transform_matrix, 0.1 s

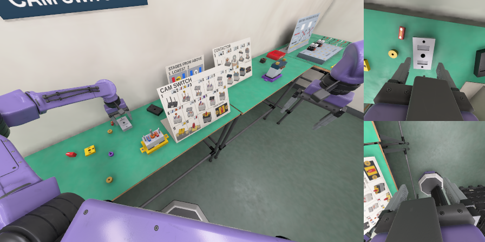R 480 -360 258, 0 0 -100, -64 -76 0, 94. L 510 415 55, 0 0 -100, 67 -74 0, 69. Base. Camera 126 13 586, 63 10 -77, 16 -99 0
right matrix: 0.765 -0.644 0.002 0.480 -0.644 -0.765 -0.001 -0.360 0.002 -0.001 -1.000 0.258; gripper: 0.094
left matrix: 0.745 0.667 -0.005 0.510 0.667 -0.745 -0.005 0.415 -0.007 0.000 -1.000 0.055; gripper: 0.069
base: 0.000 0.000 0.000

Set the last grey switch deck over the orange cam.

left matrix: 0.664 0.747 0.004 0.515 0.747 -0.664 -0.003 0.428 0.000 0.005 -1.000 0.048
base: 0.000 0.000 -0.001
